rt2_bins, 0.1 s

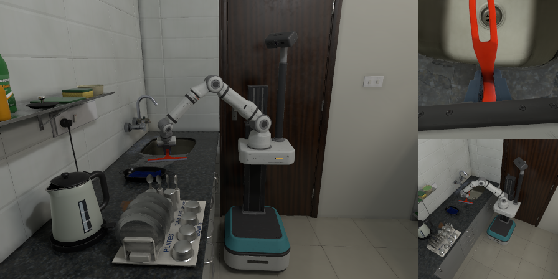R 170 -588 866, -44 -10 -89, -21 98 0, 18. Base. Camera 1716 -201 1419, -96 -7 -29, -7 100 -2

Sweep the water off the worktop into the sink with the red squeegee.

0 119 127 128 128 128 128 235 128 128 128
